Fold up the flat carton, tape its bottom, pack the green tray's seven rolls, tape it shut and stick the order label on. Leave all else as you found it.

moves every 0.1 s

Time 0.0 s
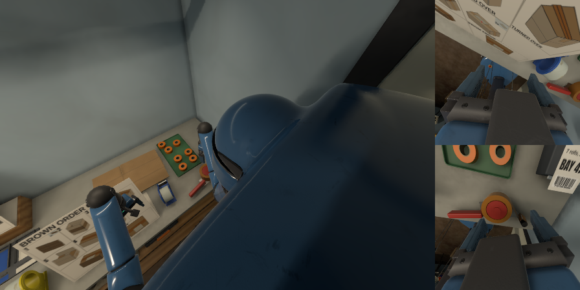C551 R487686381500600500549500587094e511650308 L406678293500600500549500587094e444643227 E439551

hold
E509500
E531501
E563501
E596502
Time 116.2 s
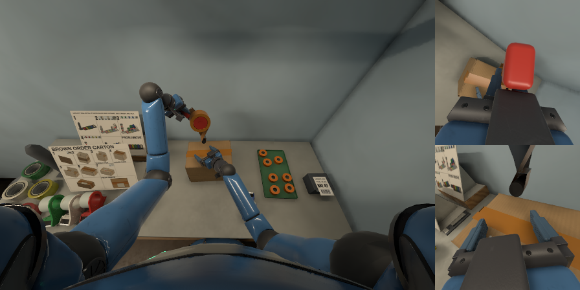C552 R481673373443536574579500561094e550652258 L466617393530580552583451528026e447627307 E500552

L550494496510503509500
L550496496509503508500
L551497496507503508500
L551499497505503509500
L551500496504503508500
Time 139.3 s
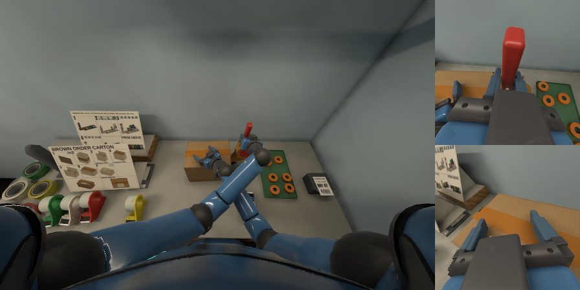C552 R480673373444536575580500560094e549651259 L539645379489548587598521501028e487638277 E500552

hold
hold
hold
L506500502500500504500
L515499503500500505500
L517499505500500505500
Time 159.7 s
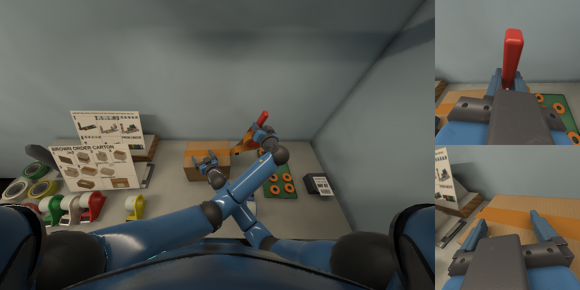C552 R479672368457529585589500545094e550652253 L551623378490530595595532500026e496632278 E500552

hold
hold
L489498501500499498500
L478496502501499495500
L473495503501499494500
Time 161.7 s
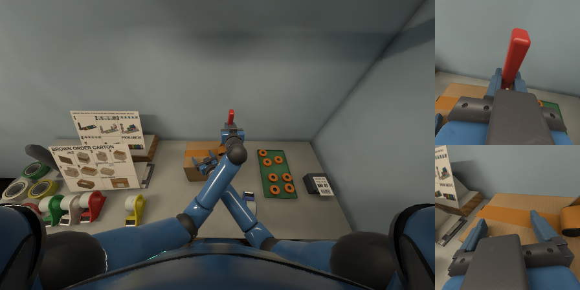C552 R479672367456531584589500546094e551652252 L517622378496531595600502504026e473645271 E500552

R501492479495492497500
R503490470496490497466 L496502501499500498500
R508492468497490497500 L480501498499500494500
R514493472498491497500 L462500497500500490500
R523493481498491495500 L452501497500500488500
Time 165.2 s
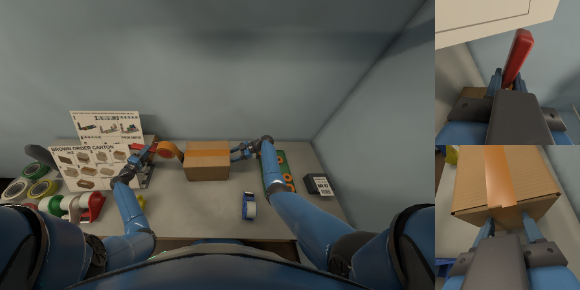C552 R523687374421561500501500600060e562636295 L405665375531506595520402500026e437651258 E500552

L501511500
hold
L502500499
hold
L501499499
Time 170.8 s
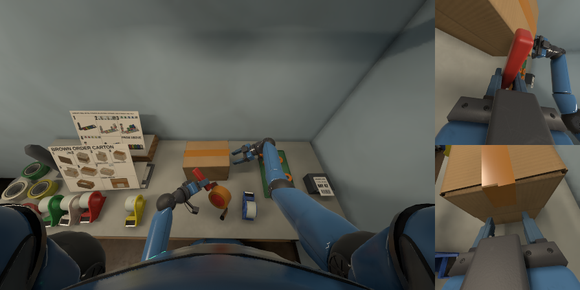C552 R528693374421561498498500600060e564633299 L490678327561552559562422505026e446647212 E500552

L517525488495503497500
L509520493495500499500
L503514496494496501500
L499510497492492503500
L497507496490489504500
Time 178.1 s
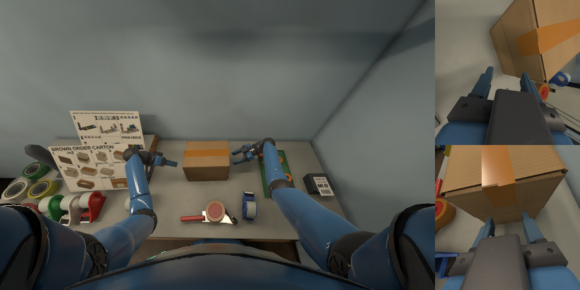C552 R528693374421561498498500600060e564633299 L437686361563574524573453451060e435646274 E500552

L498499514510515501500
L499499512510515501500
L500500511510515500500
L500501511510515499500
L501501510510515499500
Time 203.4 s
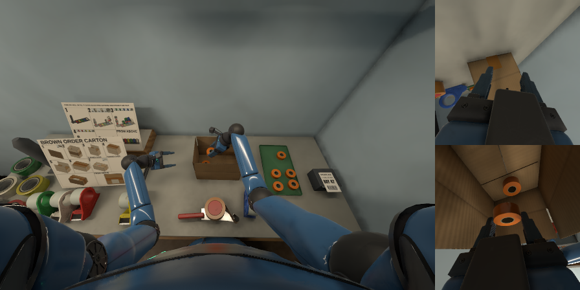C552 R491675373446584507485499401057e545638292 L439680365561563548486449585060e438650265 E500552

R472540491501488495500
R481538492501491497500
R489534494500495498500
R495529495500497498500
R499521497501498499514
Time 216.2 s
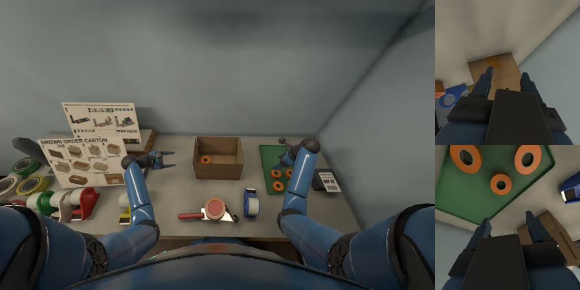C552 R589679355476595520437501422076e571646275 L439680365561562548486449585060e438650265 E500552

R527537487496504496500
R515524492497502498500
R505507498499501499500
hold
hold
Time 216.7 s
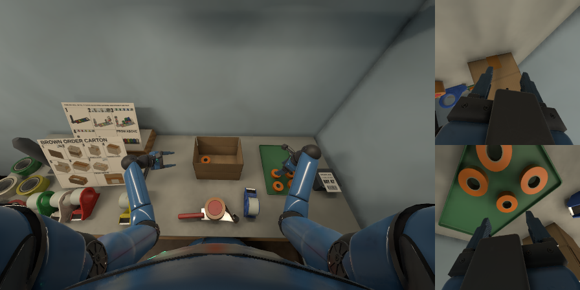C552 R595688353479596518435500424076e572647272 L439680365561562548486449585060e438650265 E500552

R499500500
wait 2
R499500500
hold
R500500500
hold
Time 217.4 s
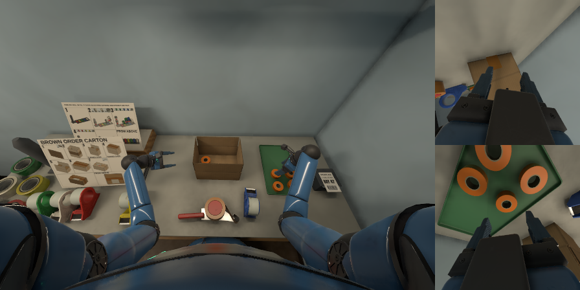C552 R595688353479596518435500424076e572647272 L439680365561562548486449585060e438650265 E500552

hold
R499513501
R498526502
R498528502
R499524501
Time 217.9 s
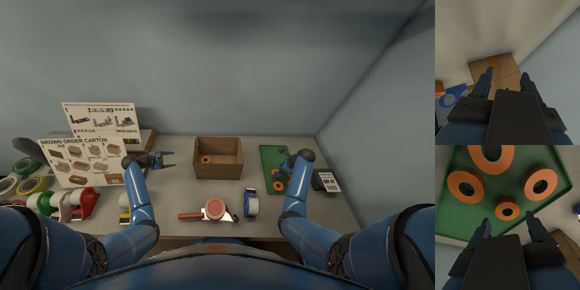C552 R594698354479596518435500424076e571647272 L439680365561562548486449585060e438650265 E500552

R499521500
R499517500
R500509500
hold
hold
R500500499500500500473
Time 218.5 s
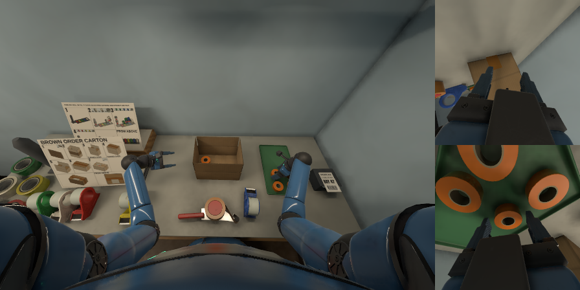C552 R594704354479596518435500424076e571647272 L439680365561562548486449585060e438650265 E500552

hold
hold
R500499500
hold
hold
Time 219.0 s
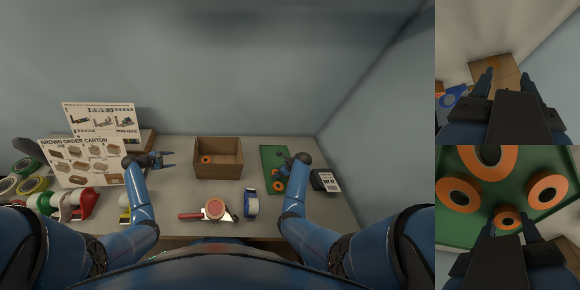C552 R594704354479596518435500424056e571647271 L439680365561562548486449585060e438650265 E500552

R499496501
R494480505501499501504
R487463509503499502500
R479456512504498503500
R473456514505497504500
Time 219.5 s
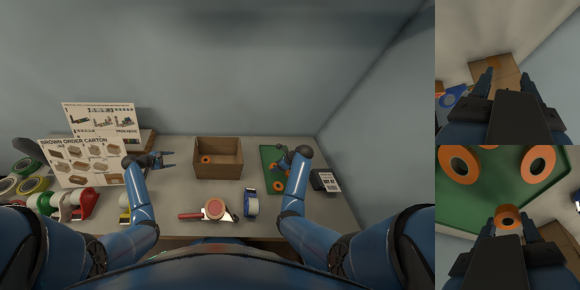C552 R587688358476595522437502423056e570647273 L439680365561562548486449585060e438650265 E500552

R468458514505496504500
R464461513505496505500
R461463512505495506500
R460465510505494506500
R458467507505493506500
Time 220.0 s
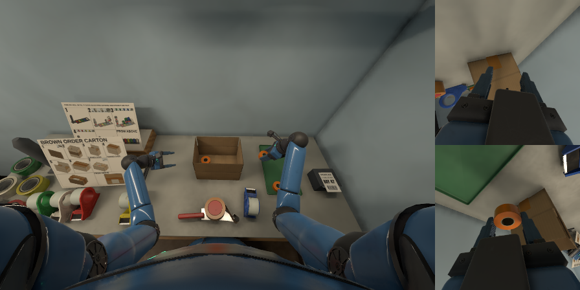C552 R566667364465589528444504417056e567646277 L439680365561562548486449585060e438650265 E500552

R456468505505493506500
R454470503504492506500
R453472502502491506500
R452477501501489506500
R455483501500489505500
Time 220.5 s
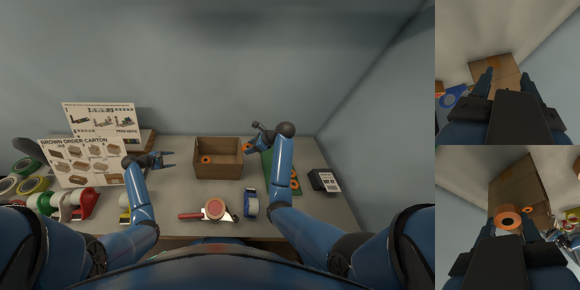C552 R543654366453584526457504410056e562644282 L439680365561562548486449585060e438650265 E500552

R472491500500493503500
R491497500500498501500
hold
hold
hold
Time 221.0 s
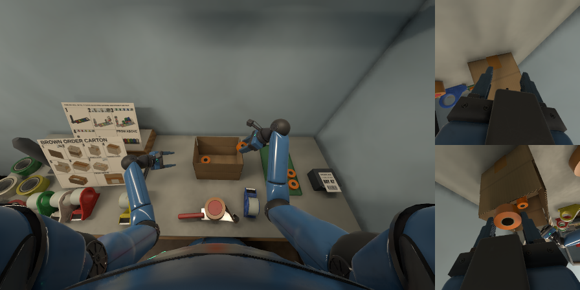C552 R536651366449583523462502407056e560643284 L439680365561562548486449585060e438650265 E500552

hold
R480504502498495499500
R462509505497490499500
R457519507496488496500
R461528508496489494500
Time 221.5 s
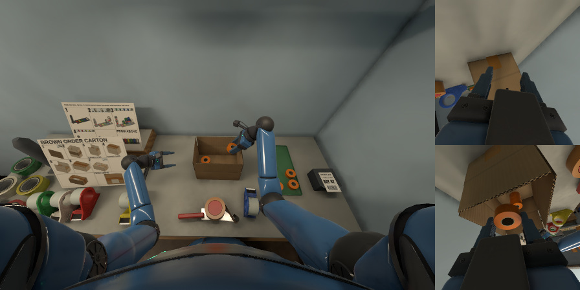C552 R521658368450586511476499403056e555641288 L439680365561562548486449585060e438650265 E500552

R465535506497491492500
R468539504498492491500
R472542502499492490500
R476544501500492490500
R480547500501493492500
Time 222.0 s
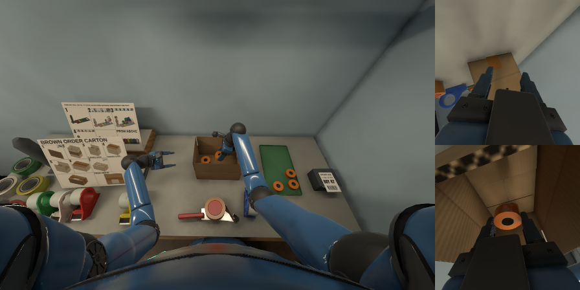C552 R505681370465594501492498400056e545638293 L439680365561562548486449585060e438650265 E500552

R484547499502494493500
R490543497502496494500
R495537497501497496500
R499529497
R500521498501499499514
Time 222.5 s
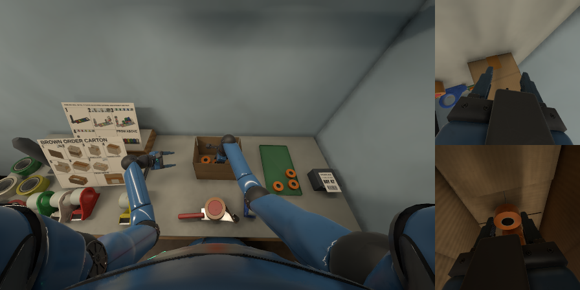C552 R501701369472596500498500400056e541637293 L439680365561562548486449585060e438650265 E500552

R500512498501500500513
R500503499500500500500
hold
hold
hold
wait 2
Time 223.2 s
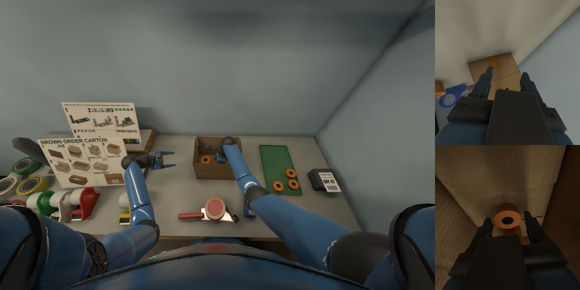C552 R501703369473596500498500400069e541637293 L439680365561562548486449585060e438650265 E500552

R504478502501501501507
R508455505502503501500
R513448505502505502500
R519450503503506502500
R525453501504507503500
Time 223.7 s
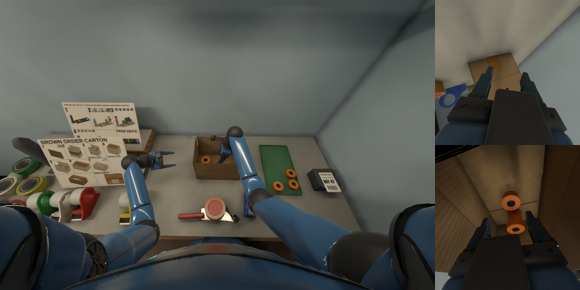C552 R508680371470595508490505401076e544639291 L439680365561562548486449585060e438650265 E500552

R529455499505508503500
R533458495506509504500
R536462492507510504500
R539466489508510505500
R540470486509511506500
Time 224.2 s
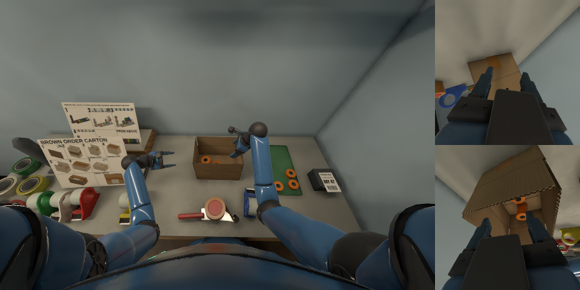C552 R527659367465590526472517406076e553644283 L439680365561562548486449585060e438650265 E500552

R541477483510511506500
R542484482511511506500
R544495482510510505500
R545505482508509504500
R546515483503507501500
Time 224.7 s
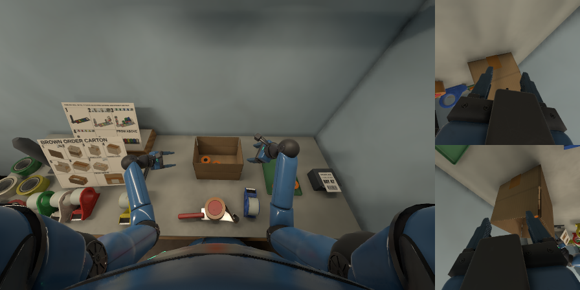C552 R551656357464580548453528417076e560651264 L439679365561562548486448585060e438650265 E500552

R546522484499505498500
R545526484495503495500
R545528481491501494500
R544528478488499494500
R543527475487499495500
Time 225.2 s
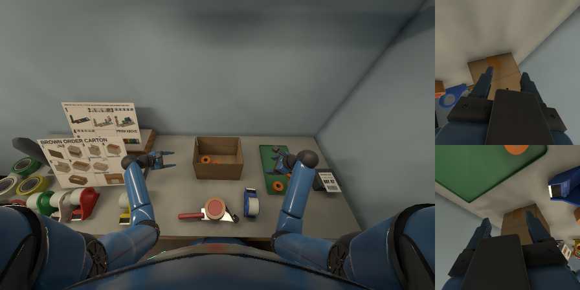C552 R575670346472589537453521414076e563652258 L439680365561562548486449585060e438650265 E500552

R541527472486498496500
R538529471485498496500
R532533473486497497500
R524534476488497499500
R513522485492499500500
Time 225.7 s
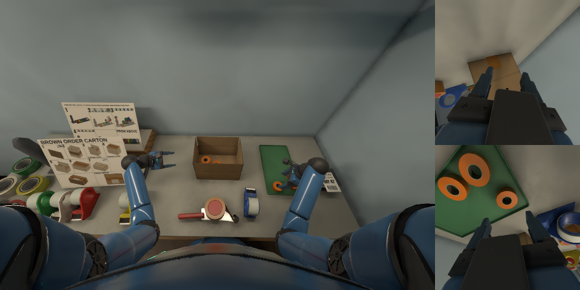C552 R592687332474596513457501410076e566651259 L439680365561562548486449585060e438650265 E500552

hold
hold
R500499500500500499500
hold
R500502500
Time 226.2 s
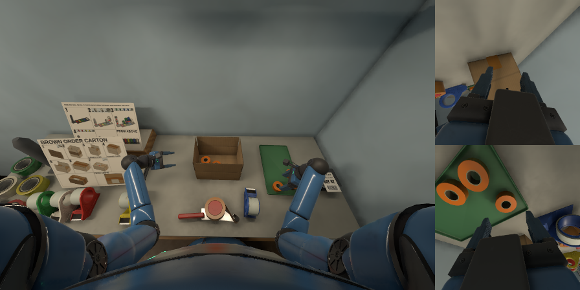C552 R593688332475596512457500410076e567651259 L439680365561562548486449585060e438650265 E500552

R499513502
R497525503
R497528502
R498525501
R498520501
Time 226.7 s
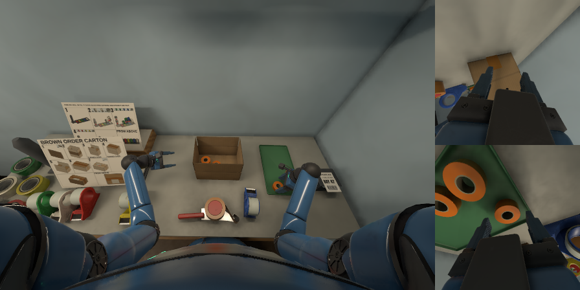C552 R592700333475596512457500410076e566651258 L439680365561562548486449585060e438650265 E500552

R499516501
R500509500
hold
hold
R500499500500500500473
hold
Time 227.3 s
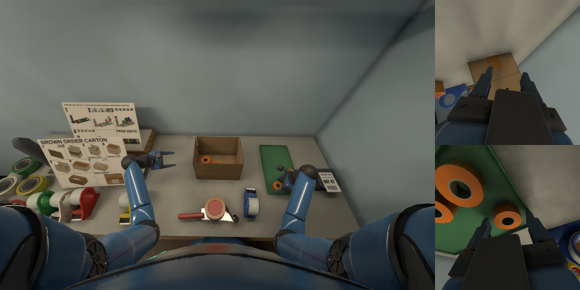C552 R592704333475596512457500410076e565651257 L439680365561562548486449585060e438650265 E500552

hold
hold
hold
R500500500
R499497501
R495481506502500501500
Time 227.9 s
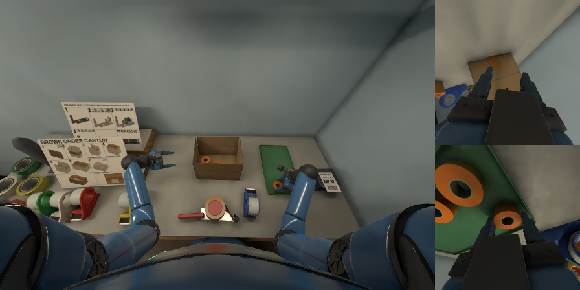C552 R591703333475596512457500410057e565651258 L439680365561562548486449585060e438650265 E500552

R490463512504499501500
R483457517505499502500
R477458520505499503500
R472460520506498504500
R469462520507497504500
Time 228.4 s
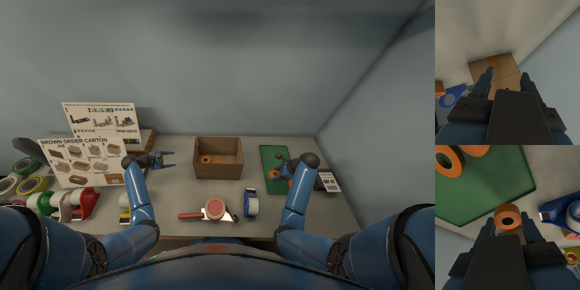C552 R581682342471593521459507409057e565651261 L439680365561562548486449585060e438650265 E500552

R466464519507496505500
R463465518507496505500
R461467516506496506500
R459468514506495506500
R457470512505494506500
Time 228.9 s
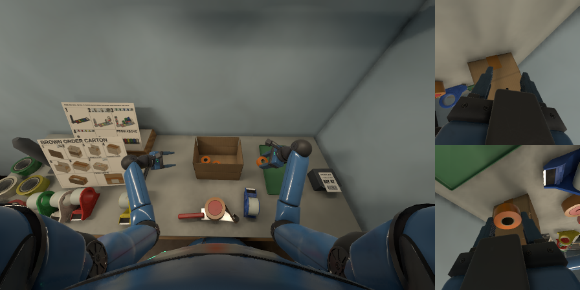C552 R560663352461587529465515408057e564649267 L439680365561562548486449585060e438650265 E500552

R455472510504494507500
R453476509503493507500
R456481508502493505500
R473489505501495503500
hold
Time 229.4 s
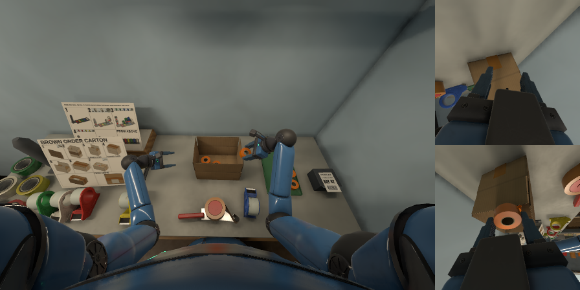C552 R538652356450582528474516405057e560648274 L439680365561562548486449585060e438650265 E500552

hold
hold
hold
R500500500
R489501503499498500500
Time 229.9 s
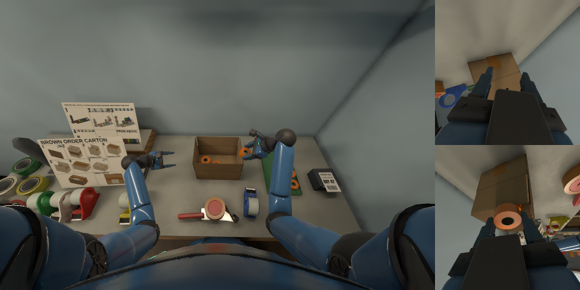C552 R538652357449582528474516405057e560648274 L439680365561562548486449585060e438650265 E500552

R470502508497495500500
R460507513495493499500
R459517516494493497500
R462526517493494494500
R465531516494494491500
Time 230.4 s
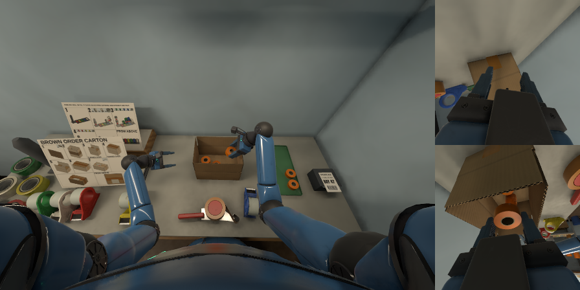C552 R519659363451586513486507401057e554643284 L439680365561562548486449585060e438650265 E500552

R468534513495495490500
R471538510496495489500
R474541508497496490500
R478543506498496491500
R485542503499497493500
